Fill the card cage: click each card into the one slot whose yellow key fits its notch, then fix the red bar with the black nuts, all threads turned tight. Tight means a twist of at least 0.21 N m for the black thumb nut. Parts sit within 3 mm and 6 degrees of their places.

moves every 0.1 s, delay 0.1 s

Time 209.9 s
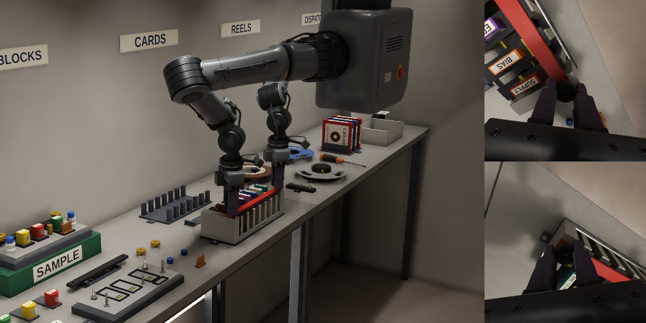C516 R529663765500600500513500401026e538566832 L493663703500600500523500403027e468557644

R500501501500512500500 L500500502501512500500
hold
hold
R500501501500499500510 L500500502501500500510
R500501501500499500508 L500500502501500500507
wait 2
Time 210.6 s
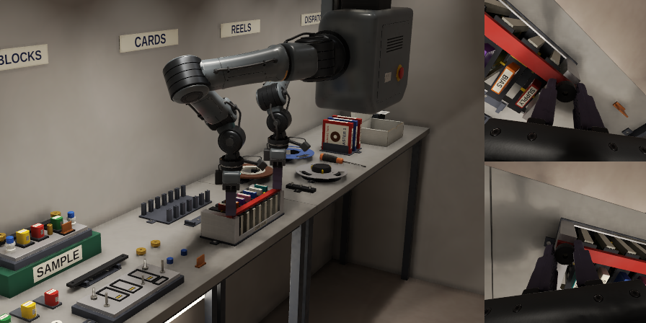C516 R529663765500600500493500400026e539569833 L493663704500600500502500400027e468557645

hold
hold
R500500499500496500500 L501500499500496500500
R500500499500475500500e496492498 L501500500500476500500e499499501
R500500500500453500500 L500500500500456499500
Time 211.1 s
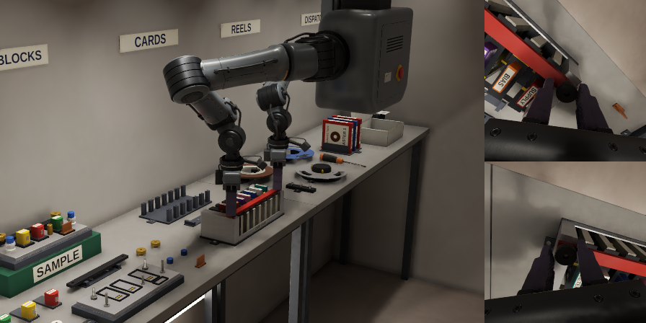C516 R529663765500600500501500400034e539569833 L493663704499600500510500400034e468557644

R500499501500443500500 L499500500500448499500
R500500499500442500500e493485496 L500501499500446500500
R500500500500442500500 L501501500500445500500
R500500501500442500500e494484495 L500500500500446500500e500502499
R500500500500442500500 L500500500500446500500
